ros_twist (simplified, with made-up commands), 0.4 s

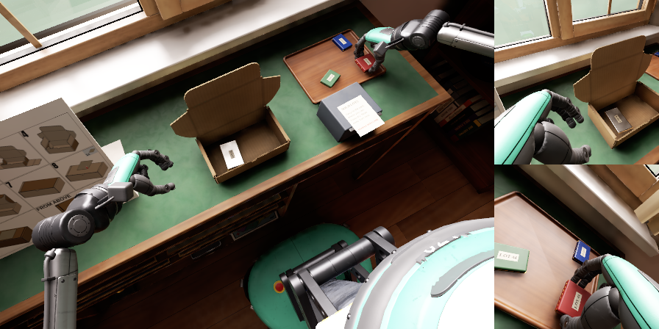R 552 -388 808, -1 -1 -100, 100 -4 -1, 48, tips 15 15 124, 24 77 125, 6 78 125, -10 40 64, -21 39 58. L 428 264 945, -9 -52 -85, -99 17 0, 33, tips 15 -22 124, 24 -71 125, 6 -71 125, -10 -40 66, -21 -40 59. Base. Camera 176 174 1476, 34 -12 -93, -45 -89 -5

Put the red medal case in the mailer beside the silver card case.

right_twist: {linear: {x: 0.001, y: -0.001, z: 0.034}, angular: {x: 0.00, y: 0.00, z: 0.00}}
right_gripper: {position: 0.032}
right_thumb: {thumb_x: 0.000, thumb_y: 0.002, thumb_z: 0.000}
right_index: {index_x: -0.001, index_y: -0.006, index_z: 0.001}
right_middle: {middle_x: 0.000, middle_y: -0.008, middle_z: 0.000}
right_ring: {ring_x: 0.000, ring_y: 0.000, ring_z: -0.004}
right_little: {little_x: 0.000, little_y: 0.000, little_z: -0.008}
left_twist: {linear: {x: 0.000, y: 0.000, z: 0.000}, angular: {x: 0.00, y: 0.00, z: 0.00}}
left_gripper: {position: 0.033}
left_thumb: {thumb_x: 0.000, thumb_y: 0.000, thumb_z: 0.000}
left_index: {index_x: 0.000, index_y: 0.000, index_z: 0.000}
left_middle: {middle_x: 0.000, middle_y: 0.000, middle_z: 0.000}
left_ring: {ring_x: 0.000, ring_y: 0.000, ring_z: 0.000}
left_little: {little_x: 0.000, little_y: 0.000, little_z: 0.000}
cmd_vel: {linear: {x: 0.000, y: 0.000}, angular: {z: 0.000}}
